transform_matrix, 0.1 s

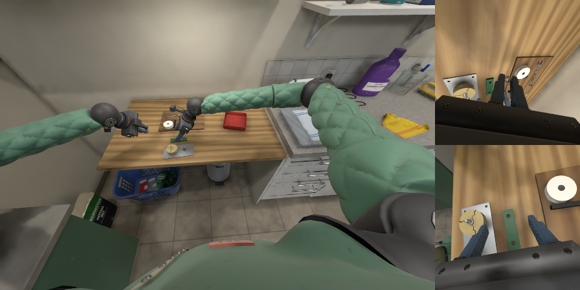R 733 70 52, 4 59 -81, 100 -8 -1, 78. L 744 217 110, 43 -33 -84, 87 -11 49, 12. Base. Camera 140 -15 627, 62 -15 -77, -23 -97 0
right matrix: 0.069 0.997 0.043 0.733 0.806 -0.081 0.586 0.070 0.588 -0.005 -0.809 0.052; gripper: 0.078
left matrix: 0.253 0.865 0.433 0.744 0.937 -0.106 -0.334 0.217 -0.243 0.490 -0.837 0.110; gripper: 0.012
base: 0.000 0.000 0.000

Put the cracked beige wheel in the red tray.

right matrix: 0.139 0.986 0.093 0.717 0.798 -0.167 0.579 0.075 0.587 -0.006 -0.810 0.078
left matrix: 0.252 0.865 0.433 0.743 0.937 -0.107 -0.333 0.217 -0.242 0.490 -0.838 0.111; gripper: 0.000
